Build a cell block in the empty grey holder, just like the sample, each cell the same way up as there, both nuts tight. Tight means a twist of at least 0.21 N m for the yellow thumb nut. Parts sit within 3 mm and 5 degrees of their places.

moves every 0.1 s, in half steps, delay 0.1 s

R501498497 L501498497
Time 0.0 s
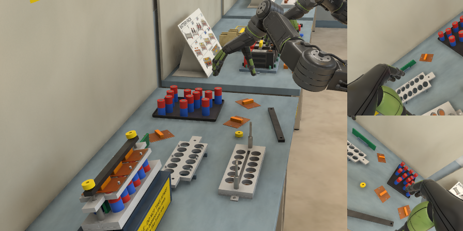C524 R597623688499600500403499526096t515488623i521606624m504606625r487607622l472604602e667605735 L545626623500600500597500474096t515512623i521394624m504394625r487393622l472396602e587601546

hold
Li501500500r500511501l500502501
Li502500500m501500500r500542494l502524507
Lm502500500r502564467l506554496
Lr503553448l507562468
Li501500500r502525453l504539454
Lr501504475l502513462
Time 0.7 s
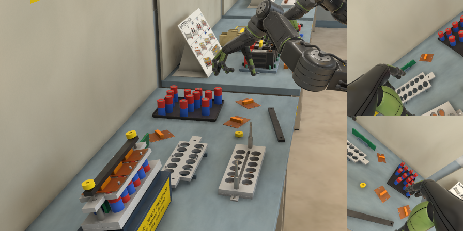C524 R597623688500600500404500526096t515488623i521606624m504606625r487607622l472604602e667605735 L545626623500600500597500474096t515512623i523394624m506394625r489456593l477449599e587601546

Ll500499484
Lr500499497l501500495
Lr500500498
Ri501500500r500489501l500498501 Lr500500499l500500498
Ri502500500m501500500r500458494l502476507 Ll500500499
Rm502500500r502436467l506446496
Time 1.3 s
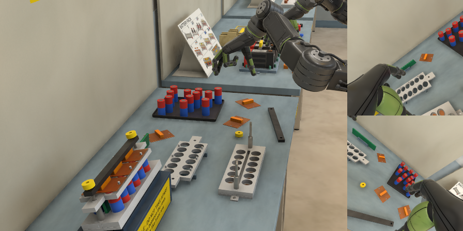C524 R597623688500600500403500526096t515488623i521606624m504606625r487607622l472604602e667605735 L545626623500600500597500474096t515512623i524395624m506394625r490460566l479461561e587601546

Rm502500500r503448447l507438468
Ri501500500r502476454l504461454
Rr501496475l502487462
Rr500500493l500501484
Rl501500495
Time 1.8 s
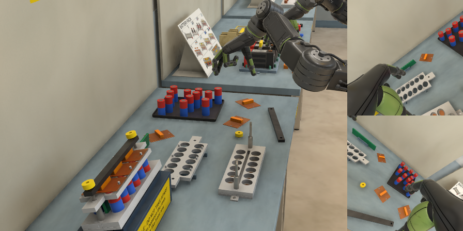C524 R597623688500600500404500526096t515488623i524605624m506606625r490540570l478539566e667605735 L545626623500600500597500474096t515512623i524395624m506394625r490460566l478461560e587601546

Rr500500498 B503500503
Rl500500498 B512499512
Rl500500499 B523499523
Rl500500499 B534498533
B542498541
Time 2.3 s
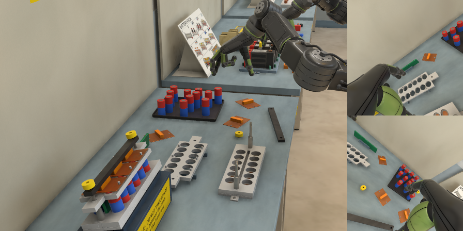C524 R594622687499600500403499524096t515488623i524605624m506606625r490540566l479539560e658605735 L543625621499600500597501477096t515512623i524395624m506394625r490460566l478461560e585601544

B548498546
B550499548
B548499547
B543499543
B536499536
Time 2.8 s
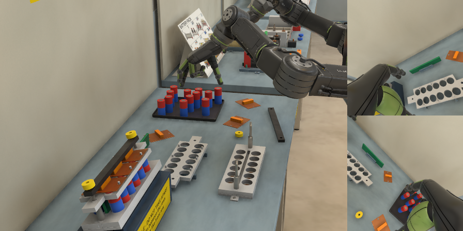C524 R552623675500600500400500506096t515488623i524605624m506606625r490540566l478539560e613605735 L514627601500600500600500494096t515512623i524395624m506394625r490460566l478461560e573601534

B527499527
B516499516
hold
hold
hold
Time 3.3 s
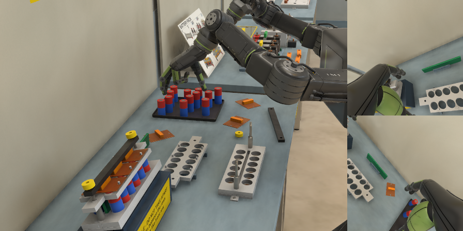C524 R535623667500600500400500498096t515488623i524605624m506606625r490540566l478539560e590605732 L504626590500600500600500503096t515512623i524395624m506394625r490460566l478461560e567601527

hold
hold
hold
hold
hold
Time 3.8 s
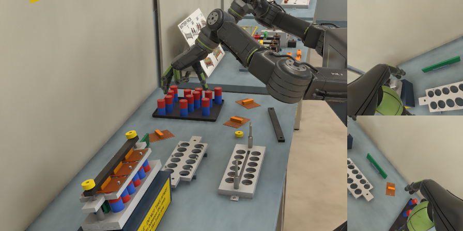C524 R536623667500600500400500498096t515488623i524605624m506606625r490540566l478539560e590605731 L504626590500600500600500503096t515512623i524395624m506394625r490460566l478461560e567601528

hold
hold
hold
L502500499502500499500
L505504503505500496500
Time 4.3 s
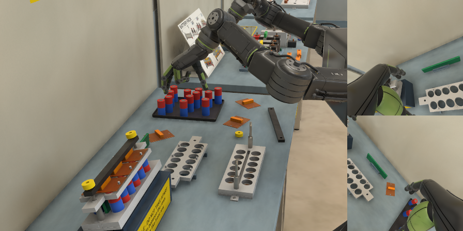C524 R536623667499600500400499498096t515488623i524605624m506606625r490540566l478539560e591605732 L505626590500600500600500503096t515512623i524395624m506394625r490460566l478461560e567601528

L509504508509500495500
L512506511515500493500e501504496
L515508514518500490500e505500490
L518508517522500489500e503504491
L522508522527500485500e503510489
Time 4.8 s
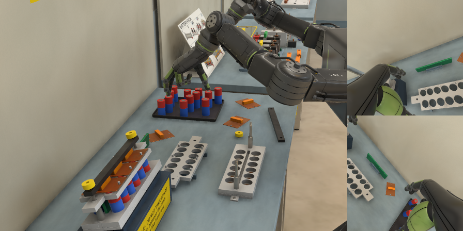C524 R536623667500600500400500498096t515488623i524605624m506606625r490540566l478539560e591605732 L507628593506599510600494503096t515512623i524395624m506394625r490460566l478461560e568602527

L527508525532498481500e504512486
L530504528535496480500e504512486
L533500529539496477500e505514484
L535494530544494473500e505512484
L537488534546492468500e508512480
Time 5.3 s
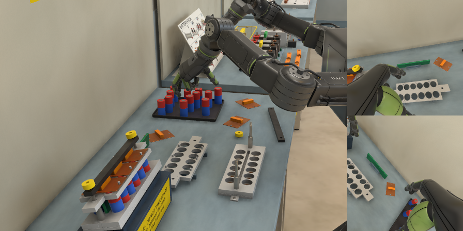C524 R536623667500600500400500498096t515488623i524605624m506606625r490540566l478539560e591605732 L513630601520592535598479501096t515512623i524395624m506394625r490460566l478461560e569604522

L538480532549490465500e508514480
L537470530553488462500e510516478
L534460527553486457500e511518477
L528448522556484454500e511520477
L524440515559480449500e515518474
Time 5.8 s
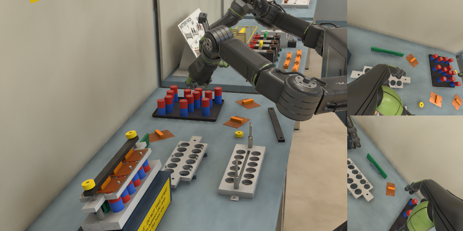C524 R536623667500600500400500498096t515488623i524605624m506606625r490540566l478539560e591605732 L523623612539557573586450493096t515512623i524395624m506394625r490460566l478461560e572608516

L515432506560478445500e518518471
L504426494560478440500e517522473
L494422483561478436500e518522473
L482424472562476431500e522518472
L472426459563474429500e521516474
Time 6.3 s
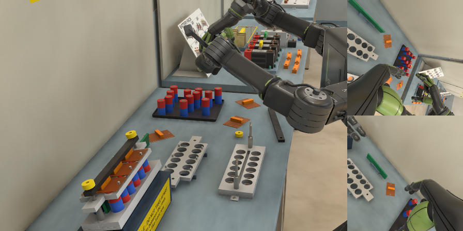C524 R536623667500600500400500498096t515488623i524605624m506606625r490540566l478539560e591605732 L526601614531482593551421467096t515512623i524395624m506394625r490460566l478461560e576613509

L458430444562474425500e521524474
Re500494500 L447440429563476422500e523522474
Re500498500 L436454416564476420500e525518473
L429474406564474418500e525522473
L426488398565474417500e527520474
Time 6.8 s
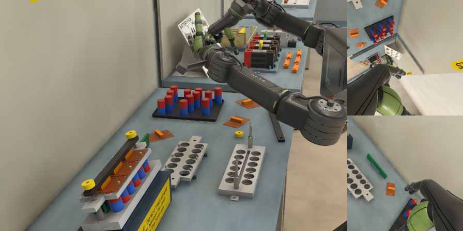C524 R536623667500600500400500498096t515488623i524605624m506606625r490540566l478539560e591605732 L511582597475429566508431428096t515512623i524395624m506394625r490460566l478461560e583617501

L426508390565474417500e526516477
L428530383565474415500e527520479
L435550380567474415500e529520478
L445568383565474415500
L459586389563474416500
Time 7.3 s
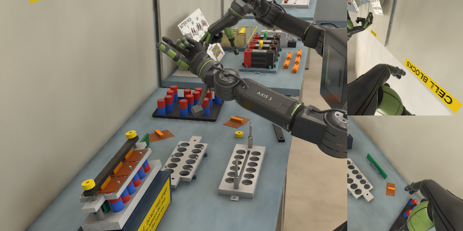C524 R536622667499600500400499498096t515488623i524605624m506606625r490540566l478539560e591605732 L489588565413452511494487401096t515512623i524395624m506394625r490460566l478461560e591621495

L474596395563474416500
L490606404564476418500e530512482
L507606411560476421500e530518484
L523610423558476420500e525516487
L537604433556476420500e525506487
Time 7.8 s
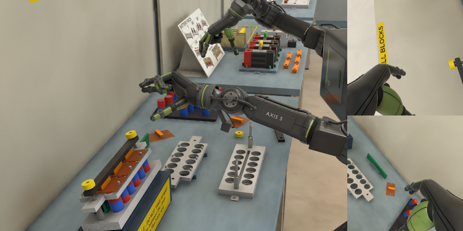C524 R536623667500600500400500498096t515488623i524605624m506606625r490540566l478539560e591606731 L482618536406530483528538412096t515512623i524395624m506394625r490460566l478461560e599625489

L549600444552478422500e525504487
L560586453548480427500e524510490
L568570463545484432500
L570558470540486436500
L571542479536490442500
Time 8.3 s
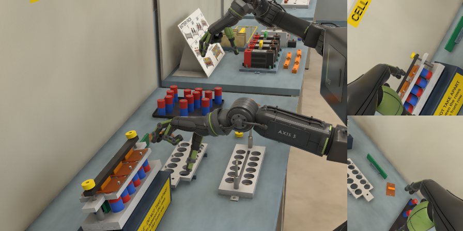C524 R536622666499600500400499498096t515488623i524605624m506606625r490540566l478539560e591605732 L497646522452588499572538442096t515512623i524395624m506394625r490460566l478461560e607627486

L569528486534492449500e515510495
L566518491529496455500
L561512493526498458500
L555502494524500465500
L551498496522500470500
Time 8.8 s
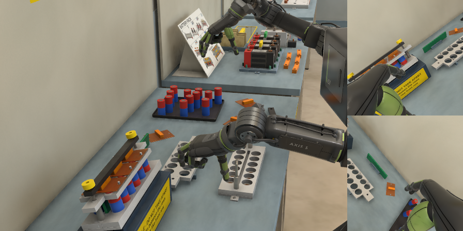C524 R536623666500600500400500498096t515488623i524605624m506606625r490540566l478539560e591605732 L515654519492597523587518455096t515512623i524395624m506394625r490460566l478461560e611628484

L546494498518500473500
L540492499516502478500
L534492499513502481500e498508501
L527492499510502486500
L519494500507502489500
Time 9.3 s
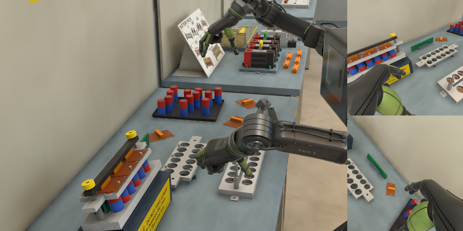C524 R536623666500600500400500498096t515488623i524605624m506606625r490540566l478539560e591605732 L529653518518589541590503456096t515512623i524395624m506394625r490460566l478461560e614627483

L511492501504502494500
L505496503
hold
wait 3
L503496501
L505494503
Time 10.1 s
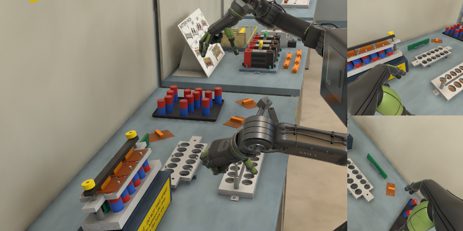C524 R536623666500600500400500498096t515488623i524605624m506606625r490540566l478539560e590605731 L531653518523587545589500455096t515512623i524395624m506394625r490460566l478461560e614628483

hold
hold
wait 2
R501500497497500499500
R501504489492502496500
R499510479485502492500
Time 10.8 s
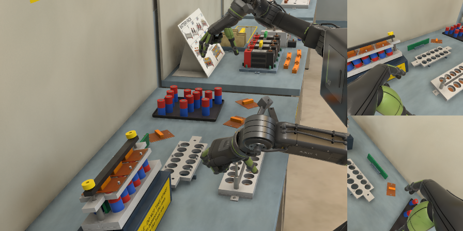C524 R536623666500600499400500498096t515488623i524605624m506606625r490540566l478539560e590605731 L532652518522587545589500455096t515512623i524395624m506394625r490460566l478461560e614628483

R500514468478504490500
R499516458470506487500
R500516448462510481500
R501516439454512475500
R500516430448516471500e484520489
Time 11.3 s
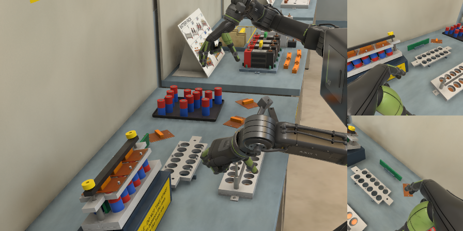C524 R536627655511597476401512502096t515488623i524605624m506606625r490540566l478539560e587609730 L532652518522587545589500455096t515512623i524395624m506394625r490460566l478461560e614628483

R500512424444520464500e484520489
R501504420439524455500
R502494415434528448500
R497484415429532439500e482538483
R492470418426536430500e482534483
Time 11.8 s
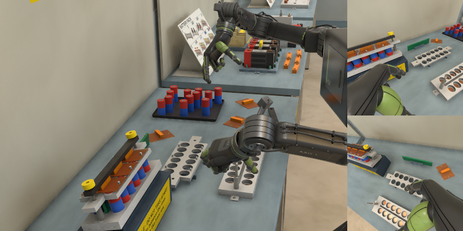C524 R536627629533554423416555503096t515488623i524605624m506606625r490540566l478539560e582616726 L532652518522587545589500455096t515512623i524395624m506394625r490460566l478461560e614628483

R484456427427538419500e480534479
R477444436424538409500e483536480
R465434446423538399500e482528478
R453432461424536392500e482526477
R443432475427532387500e484526478
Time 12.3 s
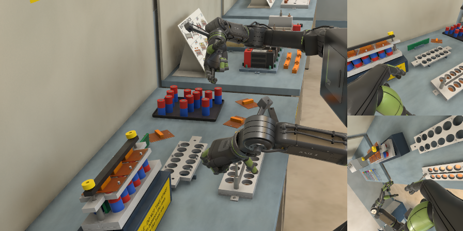C524 R528610610508468405480592467096t515488623i524605624m506606625r490540566l478539560e577624721 L532652518523587545589500455096t515512623i524395624m506394625r490460566l478461560e614628483

R434442490430528384500e484518478
R427456501431524382500e487516481
R420474507433520379500e487518479
R417492510434518376500e486516477
R420516512433516375500e486512477
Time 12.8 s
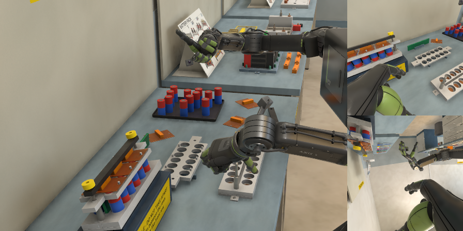C524 R505598609434451443546533418096t515488623i524605624m506606625r490540566l478539560e573629715 L532652518522587545589500455096t515512623i524395624m506394625r490460566l478461560e614628483

R424538512435516374500e486510477
R432558512438516375500
R444572508438518375500
R458582506438520375500
R472586503442524380500
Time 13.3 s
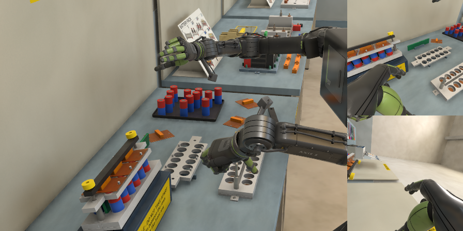C524 R485615612410527465511437423096t515488623i524605624m506606625r490540566l478539560e569631709 L532652518523587545589500455096t515512623i524395624m506394625r490460566l478461560e615628483

R487584504448528387500e489500480
R499574504455532395500e488484483
R508558510463536407500e489478485
R513542515469538420500e489478485
R517530520477540432500e490470489
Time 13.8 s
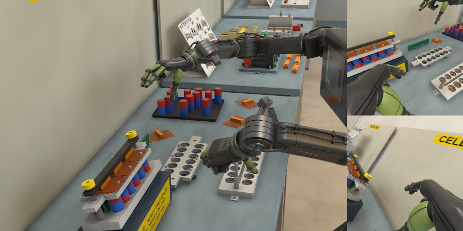C524 R484636613452578460433438460096t515488623i524605624m506606625r490540566l478539560e566630704 L532652518523587545589500455096t515512623i524395624m506394625r490460566l478461560e615628483

R519520525483540442500e494470494
R518510528488540451500e493466492
R516504530491538459500e492470490
R516500529493534466500e496474493
R515498527496532474500e496474495
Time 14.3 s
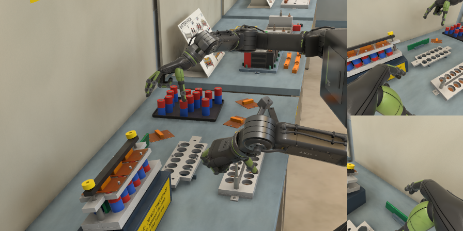C524 R489643619481589458402479499096t515488623i524605624m506606625r490540566l478539560e565622703 L532653518523587545589500455096t515512623i524395624m506394625r490460566l478461560e614628483

R514496525499528479500e498476494
R514498523500524481500e498482494
R511492520499520485500e499486496
R509494516499514490500e499492496
R508494510498510494500e499492498
